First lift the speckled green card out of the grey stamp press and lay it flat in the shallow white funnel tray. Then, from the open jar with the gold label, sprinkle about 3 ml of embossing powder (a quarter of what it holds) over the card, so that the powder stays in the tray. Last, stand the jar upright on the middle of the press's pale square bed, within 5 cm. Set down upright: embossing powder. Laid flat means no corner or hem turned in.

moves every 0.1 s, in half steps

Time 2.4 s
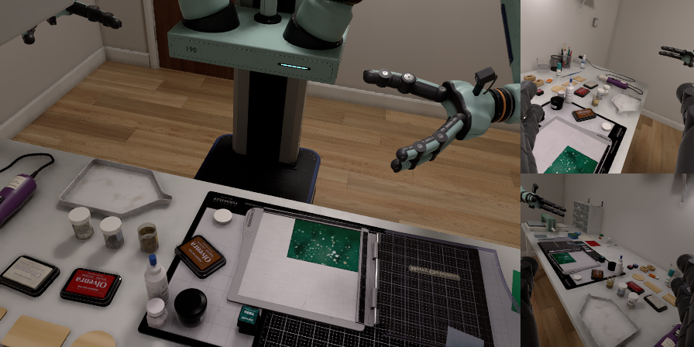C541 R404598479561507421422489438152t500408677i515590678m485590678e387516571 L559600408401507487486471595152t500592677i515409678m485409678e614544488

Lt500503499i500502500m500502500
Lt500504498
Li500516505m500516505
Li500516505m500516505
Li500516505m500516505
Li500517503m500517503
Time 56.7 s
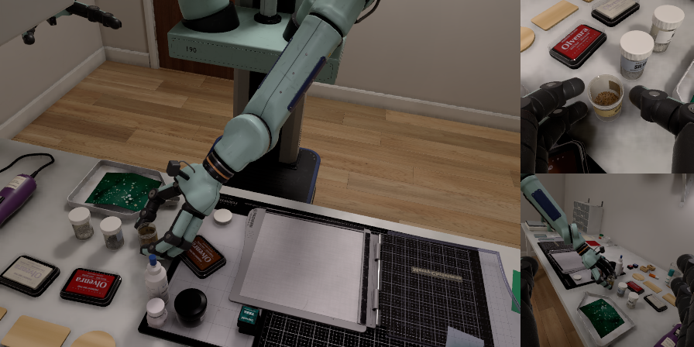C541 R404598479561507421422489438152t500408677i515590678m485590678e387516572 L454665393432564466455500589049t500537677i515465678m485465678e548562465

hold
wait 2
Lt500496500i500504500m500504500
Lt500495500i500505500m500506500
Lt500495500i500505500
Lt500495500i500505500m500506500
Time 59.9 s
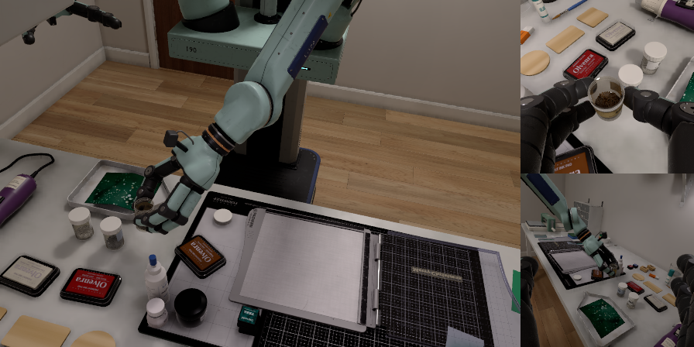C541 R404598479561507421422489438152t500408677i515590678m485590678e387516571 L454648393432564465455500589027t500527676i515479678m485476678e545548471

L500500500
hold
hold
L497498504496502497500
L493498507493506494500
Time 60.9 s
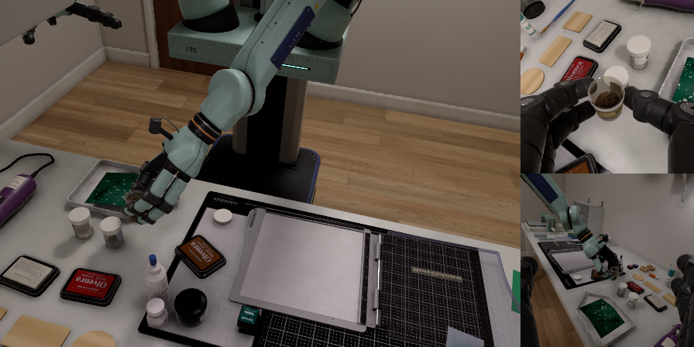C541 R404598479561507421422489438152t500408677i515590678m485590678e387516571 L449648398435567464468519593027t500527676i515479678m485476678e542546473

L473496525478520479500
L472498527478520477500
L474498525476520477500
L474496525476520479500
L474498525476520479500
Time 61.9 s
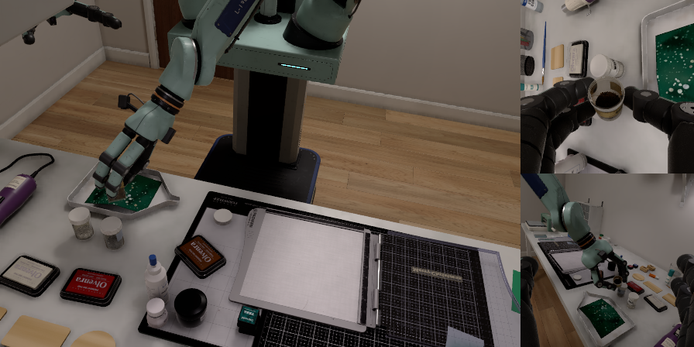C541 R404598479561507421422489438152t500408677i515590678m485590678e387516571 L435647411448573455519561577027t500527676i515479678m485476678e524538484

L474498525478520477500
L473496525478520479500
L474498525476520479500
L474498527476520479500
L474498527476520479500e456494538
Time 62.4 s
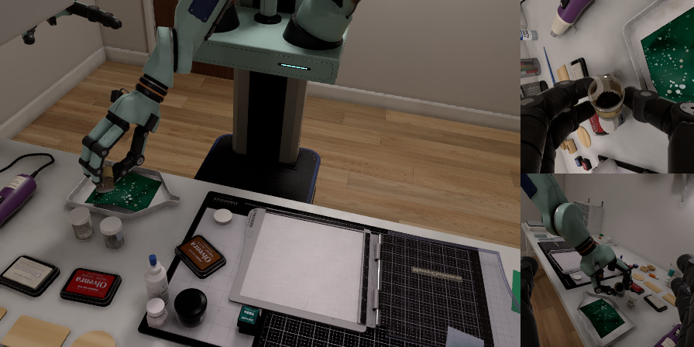C541 R404598479561507421422489438152t500408677i515590678m485590678e387516571 L428646418453572449544570557027t500527676i515479678m485476678e511535494

L474502525476518479500e458498536
L477506524478518479500e456502536
L479508522478520479500
L480512518476520479500
L485516515476520479500
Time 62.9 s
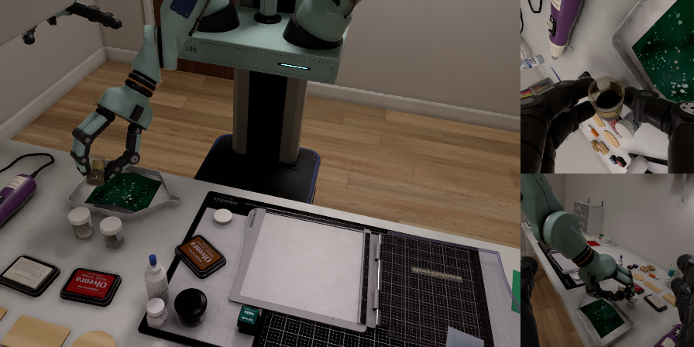C541 R404598479561507421422489438152t500408677i515590678m485590678e387516571 L423648423456569442565569532027t500527676i515479678m485476678e501536502

L487520516476520477500
L489520512476520479500
L487522514476520479500
L490522510478520479500
L489522512478520479500
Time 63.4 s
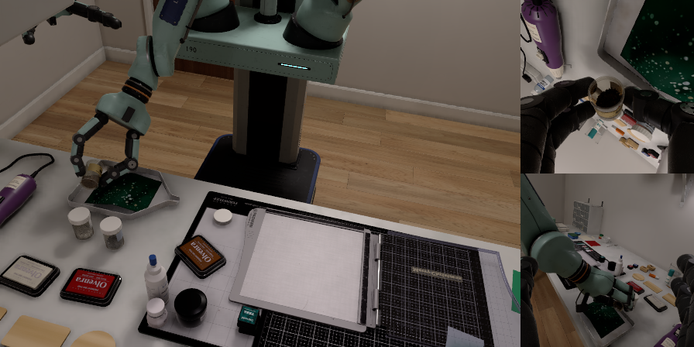C541 R404598479561507421422489438152t500408677i515590678m485590678e387516571 L420654426458564436581558505027t500527676i515479678m485476678e492540508

L492520509479516483500
L492518509482514486500
L495512505488510489500
L497508505491506492500
hold
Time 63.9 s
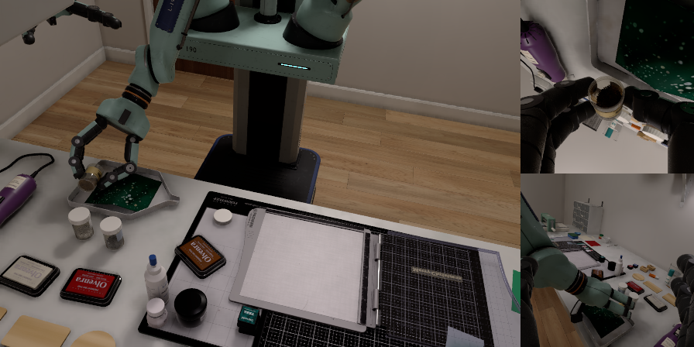C541 R404598479561507421422489438152t500408677i515590678m485590678e387516571 L418657428458560433586549490027t500527676i515479678m485476678e487544512

L500500502498502500500
L500500500
hold
hold
hold
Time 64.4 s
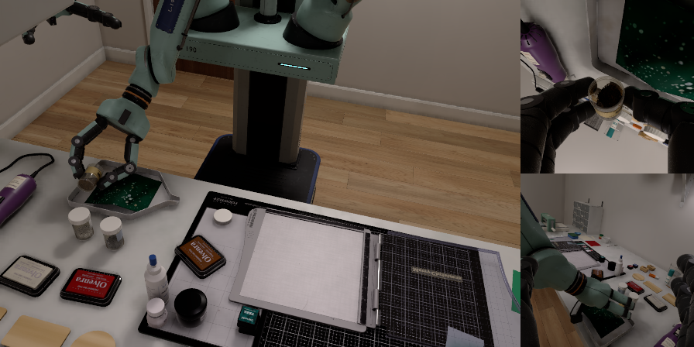C541 R404598479561507421422489438152t500408677i515590678m485590678e387516571 L418657428457560432586549489027t500527676i515479678m485476678e487545512

L502498502488500500500
L501498506473500501500
L500500510467500502500
L500498510467500502500
L503498507475498501500
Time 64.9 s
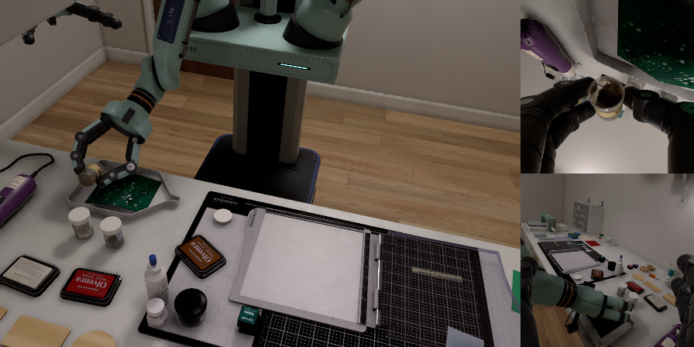C541 R404598479561507421422489438152t500408677i515590678m485590678e387516571 L418657429457543421586546478027t500527676i515479678m485476678e481550517

L505498503485498501500
L511498498e503502495
L517500495e511494486
L524500495e511494484
L530500494e511492486
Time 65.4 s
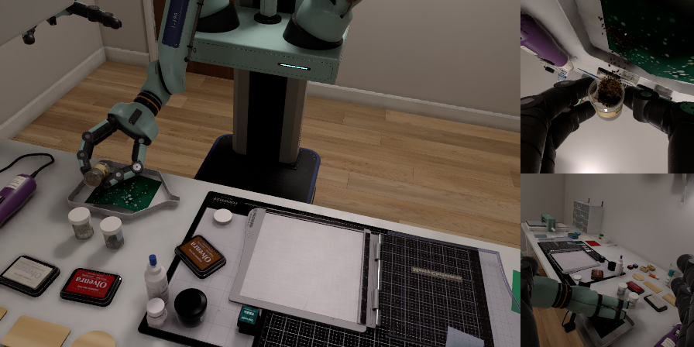C541 R404598479561507421422489438152t500408677i515590678m485590678e387516571 L422656429457540419586545477027t500527676i515479678m485476678e480551517

L538500493e516488483
L543500490e518486481
L545500491e518488479
L545500489e518488481
L545500491506500499500
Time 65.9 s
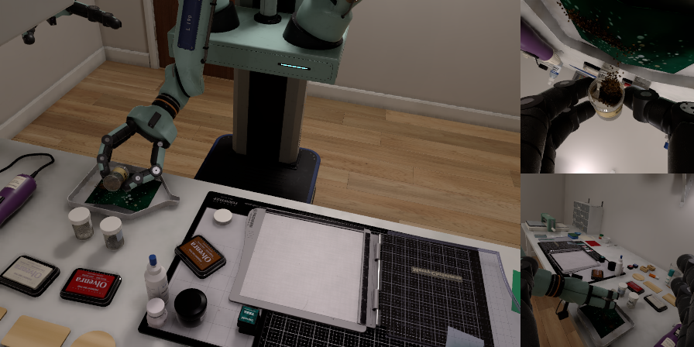C541 R404598479561507421422489438152t500408677i515590678m485590678e387516571 L433656426457540419586545477027t500527676i515479678m485476678e485548512

L541500488512500500500
L533500486523500498500
L523504486531500498500
L513502488537500497500
L506502491537500497500
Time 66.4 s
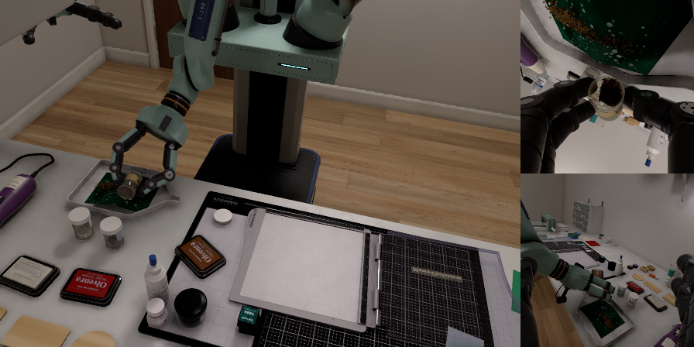C541 R404598479561507421422489438152t500408677i515590678m485590678e387516571 L440658423458559431587549489027t500527676i515479678m485476678e496539504

L506496493526498501500
L509494496515492507500
L511490496509484516500
L513486495510478520500
L518484493514476523500
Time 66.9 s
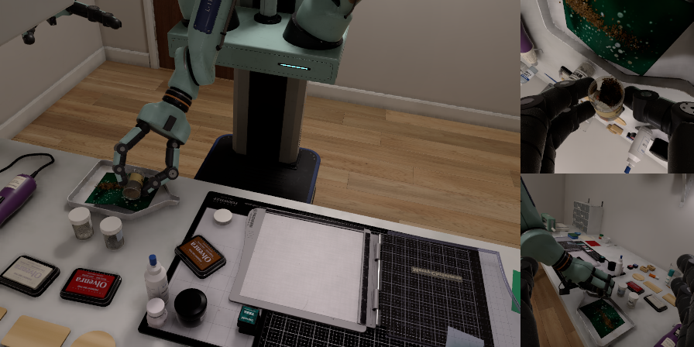C541 R404598479561507421422489438152t500408677i515590678m485590678e387516571 L442655422459563434581559506027t500527676i515479678m485476678e503536500

L518484493513474525500
L518482491513474527500
L518484493513474525500
L518484491511472525500
L518486493511472525500
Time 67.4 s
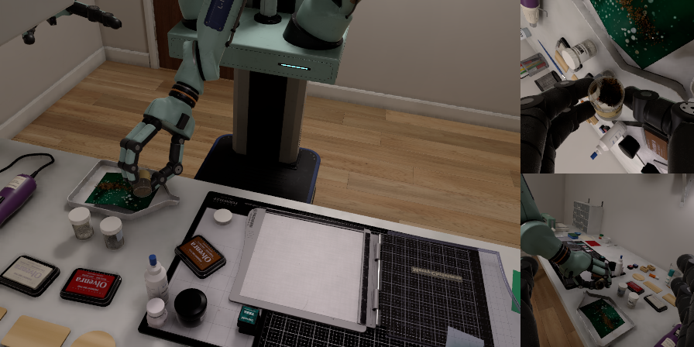C541 R404598479561507421422489438152t500408677i515590678m485590678e387516571 L447651420461562432561573531027t500527676i515479678m485476678e510533497

L518484493513474525500
L518482493513474527500
L520484492513474527500
L520484492511474525500
L525486489511472525500
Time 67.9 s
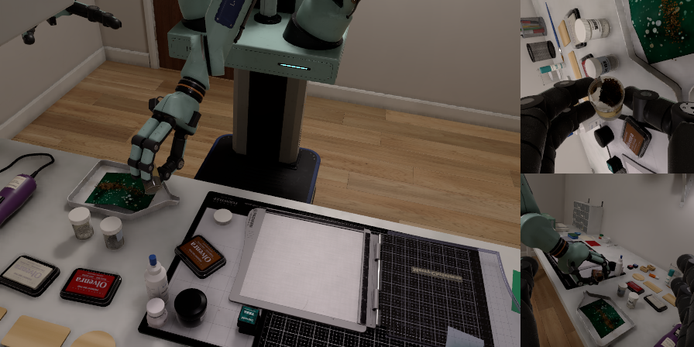C541 R404598479561507421422489438152t500408677i515590678m485590678e387516571 L452647418463561430533579551027t500527676i515479678m485476678e517530493

L531488488513472525500
L542490482513474525500
L547492479513474525500
L556498477513474525500
L558498475513474525500
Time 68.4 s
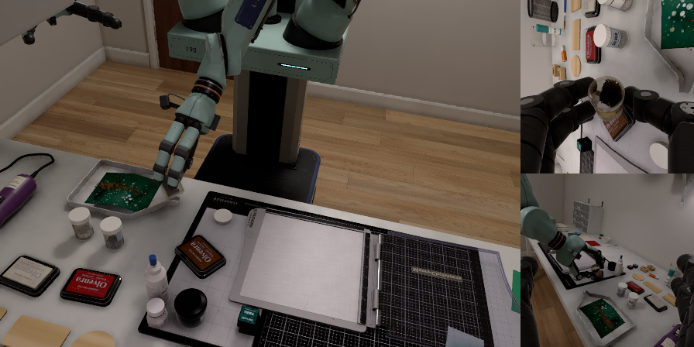C541 R404598479561507421422489438152t500408677i515590678m485590678e387516571 L464645413467562428500576565027t500527676i515479678m485476678e528529489

L564500474511474525500
L562498474511474527500
L562500474513472527500
L560500473513472525500
L560500475513474525500e561504482
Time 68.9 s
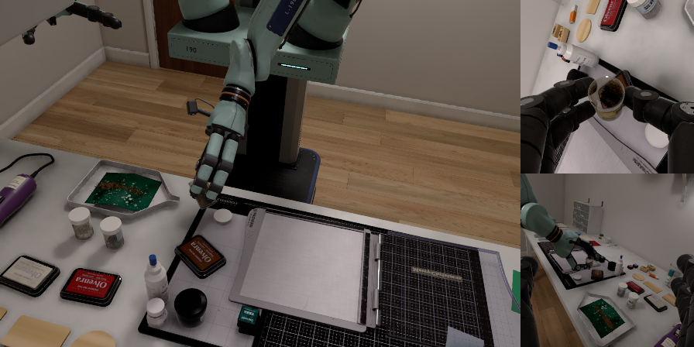C541 R404598479561507421422489438152t500408677i515590678m485590678e387516571 L480645406471562428467564569027t500527676i515479678m485476678e543529483

L560500475513474525500e562506484
L560500473513474525500
L560498475511474525500
L560498475511474525500
L560500475513474525500
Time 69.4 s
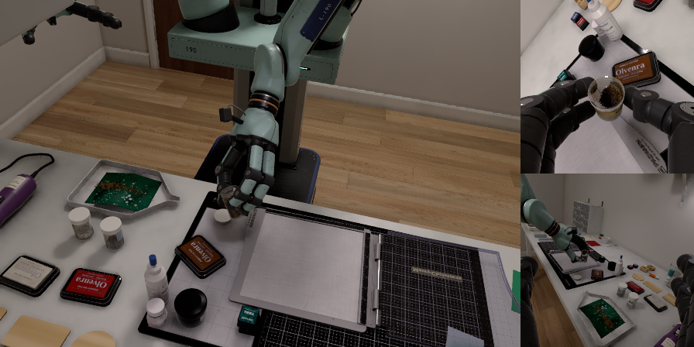C541 R404598479561507421422489438152t500408677i515590678m485590678e387516572 L495645400473564428438546564027t500527676i515479678m485476678e558530480

L560500473513472527500
L560500473513472527500
L562498474513474525500
L565498472511474525500
L567502473511474525500
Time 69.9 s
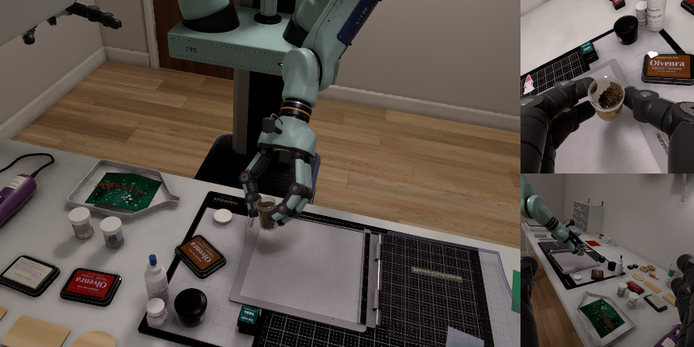C541 R404598479561507421422489438152t500408677i515590678m485590678e387516572 L512645393476567429416522550027t500527676i515479678m485476678e571531480

L571512471513474525500
L574528468512476523500
L576544468508480520500
L558546477505486513500
L540534484503492507500
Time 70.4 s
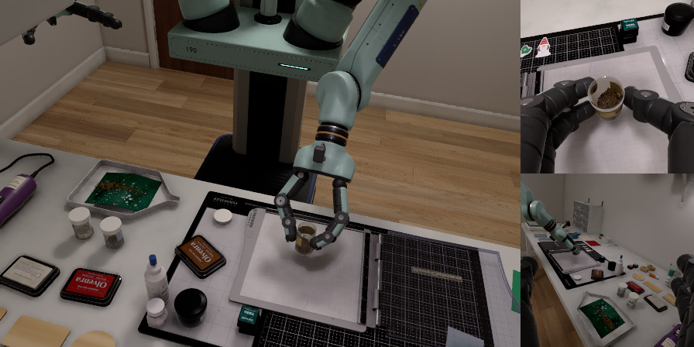C541 R405598479561507421422489438152t500408677i515590678m485590678e387516572 L529654385477569431406503535027t500527676i515479678m485476678e585539477

L516518493502498502500
hold
hold
hold
hold
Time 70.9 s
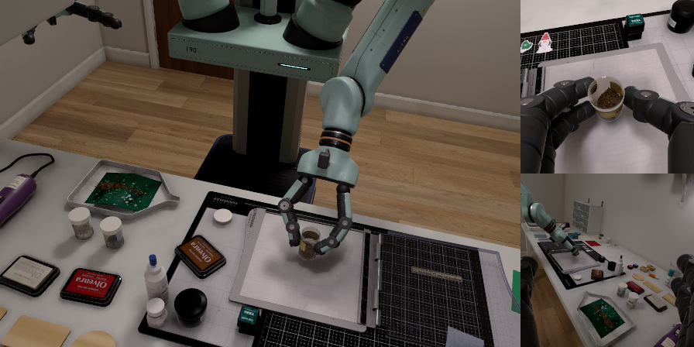C541 R404598479561507421422489438152t500408677i515590678m485590678e387516572 L530655385477569431406503534027t500527676i515479678m485476678e587541476

hold
hold
hold
hold
L500510500500498502500
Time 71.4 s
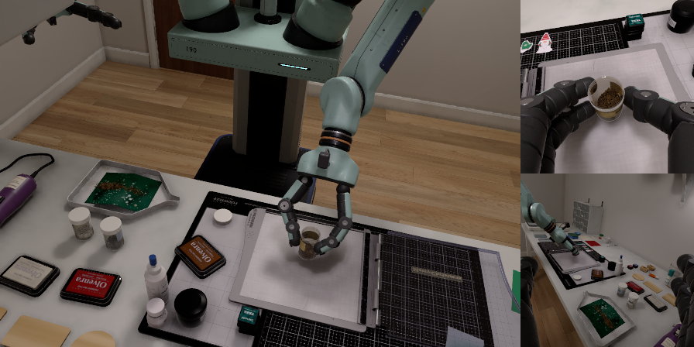C541 R404598479561507421422489438152t500408677i515590678m485590678e387516572 L530655385477569431406503534027t500527676i515479678m485476678e587541476

L500522500
L502526500
L500522498
L500512500
hold
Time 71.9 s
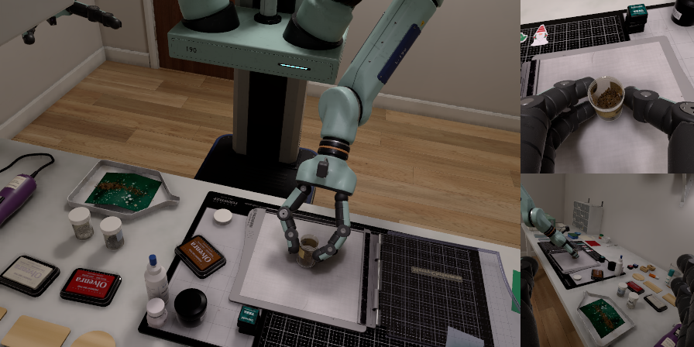C541 R404598479561507421422489438152t500408677i515590678m485590678e387516572 L530660385477569431406502534027t500527676i515479678m485476678e588546474

hold
L500500500
hold
L500502500
L500506498
L500508498
L500508498
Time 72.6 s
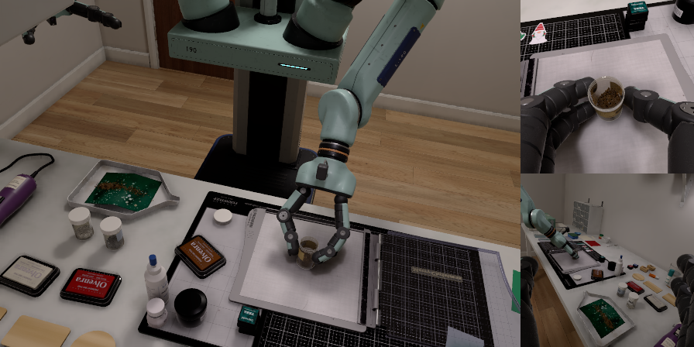C541 R404598479561507421422489438152t500408677i515590678m485590678e387516572 L530662384477569431406502534027t500527676i515479678m485476678e588547474

L500508500
L502510500
L500498500
L500498500
hold
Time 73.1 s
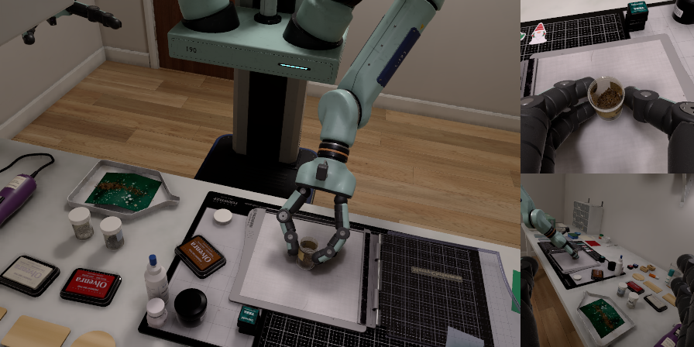C541 R404598479561507421422489438152t500408677i515590678m485590678e387516572 L530662384477569431406502534027t500527676i515480678m485476678e588547474

hold
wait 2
Lt500495499i500504499m500504499
Lt500501500i500501500m500501500
L502500500i500499500m500499500
hold
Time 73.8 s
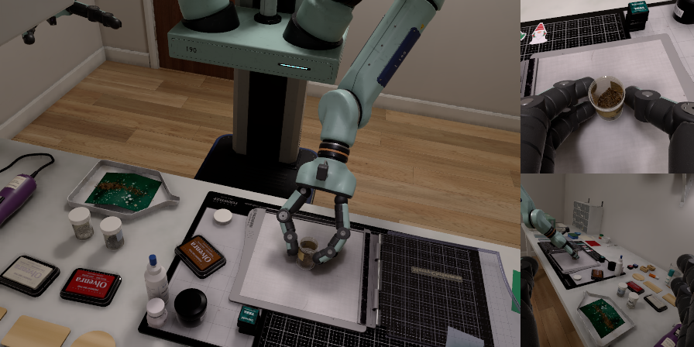C541 R404598479561507421422489438152t500408677i515590678m485590678e387516572 L530662384477569431406502534030t500529676i515478678m485475679e588547474

Lt500500499i500499500m500499500
Lt500501500i500499500m500498500
Lt500505500i500494500m500494500
Lt500510501i500488500m500491500
Lt500512500i500486500m500489500
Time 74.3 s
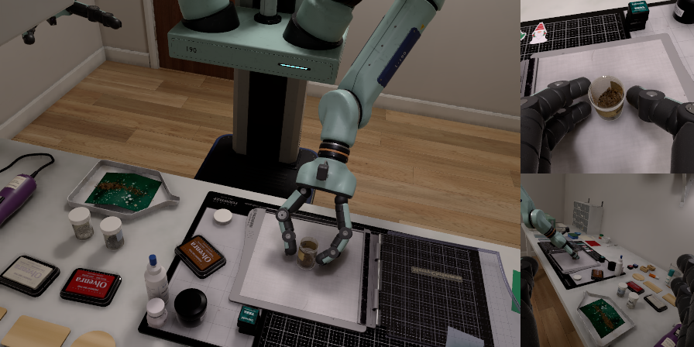C541 R404598479561507421422489438152t500408677i515590678m485590678e387516572 L530662384477569431406502534044t500536677i515470678m485468679e588547474

Lt500511500i500486500m500489500
Lt500511500i500487500m500489500
Li500490500m500492499
Lt500504500i500494500
Lt500501500
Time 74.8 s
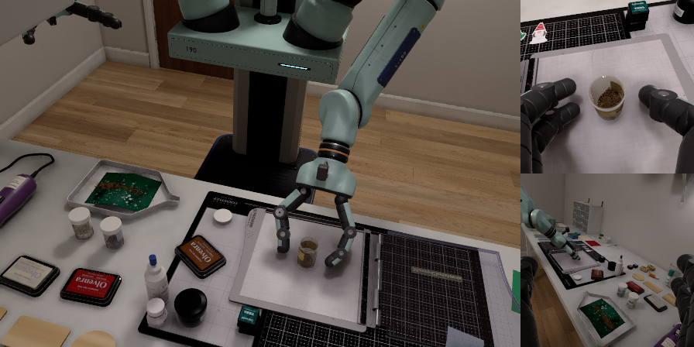C541 R404598479561507421422489438152t500408677i515590678m485590678e387516572 L530662384477569431406502534071t500548677i515455678m485455678e588547474

Lt500499500m500499500
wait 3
L501496504
L502488509
L505476515
L506466522
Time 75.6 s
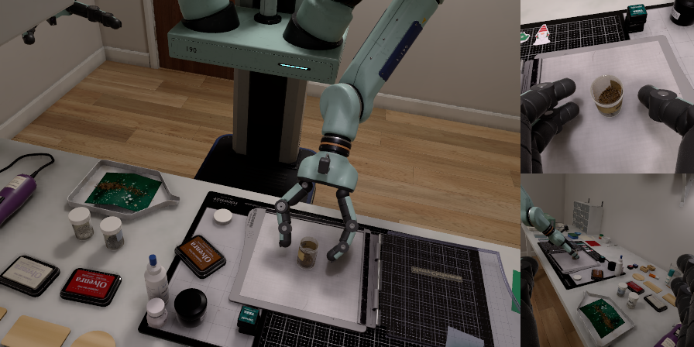C541 R404598479561507421422489438152t500408677i515590678m485590678e387516572 L531659387477568431406502534070t500547677i515455678m485455678e589545475

L509456526
L510442531
L511430535
L513420537
L511418535502500500500
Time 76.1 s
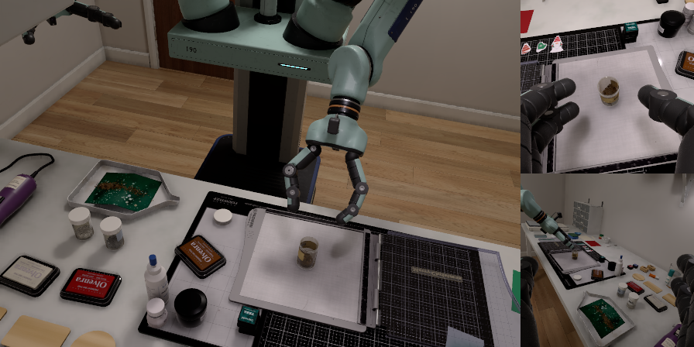C541 R404598479561507421422489438152t500408677i515590678m485590678e387516571 L534641395477568431406502534070t500547677i515455678m485455678e591530485

L511422529
L509432524
L506444522
L507456518
L504468513
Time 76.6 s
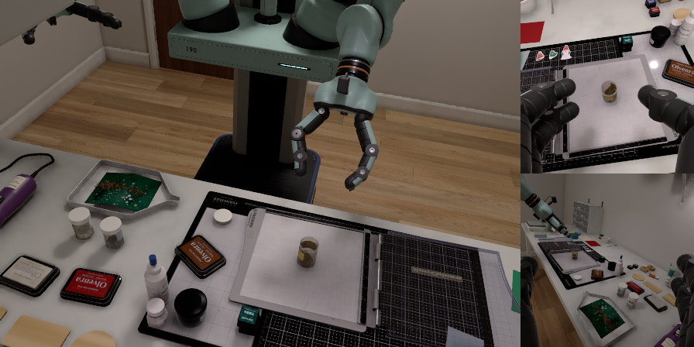C541 R404598479561507421422489438152t500408677i515590678m485590678e387516571 L536626401477569431406502534070t500547677i515455678m485455678e590516498

L503480507
hold
hold
hold
hold
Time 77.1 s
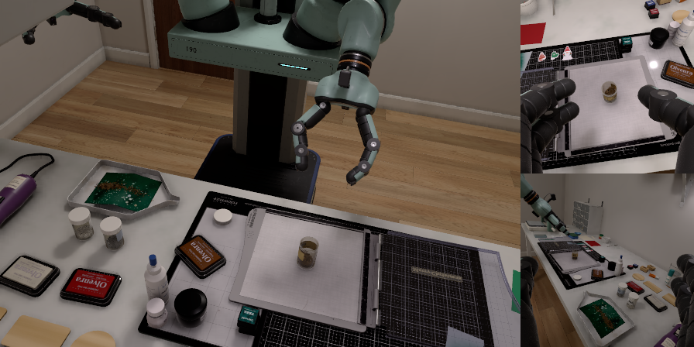C541 R404598479561507421422489438152t500408677i515590678m485590678e387516572 L536625402477569431406502534070t500547677i515455678m485455678e589514501

hold
hold
hold
hold
hold
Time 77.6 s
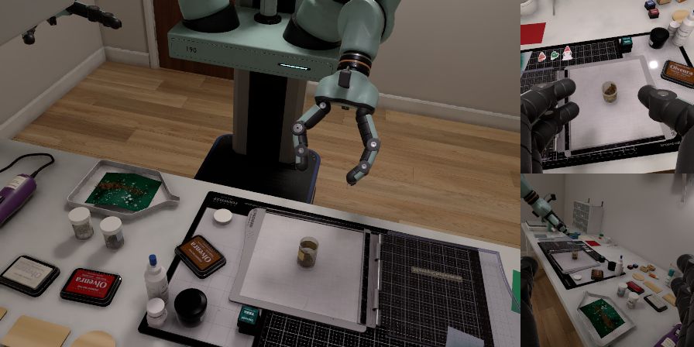C541 R404598479561507421422489438152t500408677i515590678m485590678e387516572 L536625402477569431406502534070t500547677i515455678m485455678e589514500

done
